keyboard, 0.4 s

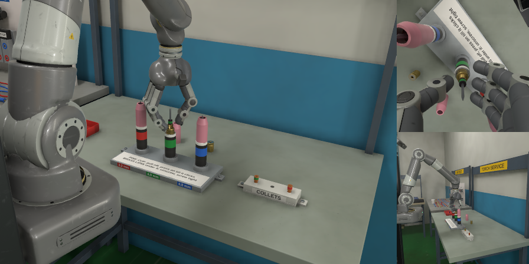R -65 423 1020, 0 100 -1, -95 -1 -32, 29, tips 0 -27 176, 30 25 178, 0 25 178, -30 25 178. Camera 570, 1 41 91, 100 -3 0

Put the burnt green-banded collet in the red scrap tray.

> x6 thumb 0 5 1 middle 0 -3 0
